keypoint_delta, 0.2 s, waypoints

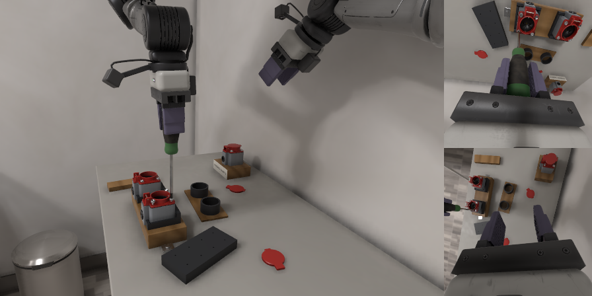R 121 26 643, -48 74 47, 70 -1 72, 50. L -93 123 526, 5 100 2, -41 0 91, 29. Base. Camera 372, 1 30 95, 100 -4 0

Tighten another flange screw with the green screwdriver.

R500500500 L499500503523500470484500519 B500500500
